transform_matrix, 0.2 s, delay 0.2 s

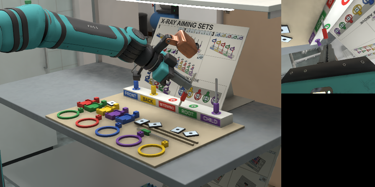R 695 291 124, 77 -10 -63, 35 89 30, 4. Camera 92 -961 545, 32 90 -31, 94 -35 -4
matrix: -0.526 0.352 0.774 0.695 0.450 0.888 -0.099 0.291 -0.722 0.296 -0.625 0.124; gripper: 0.004

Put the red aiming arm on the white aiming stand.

matrix: -0.454 0.023 0.891 0.689 0.198 0.977 0.076 0.335 -0.868 0.211 -0.449 0.134; gripper: 0.000
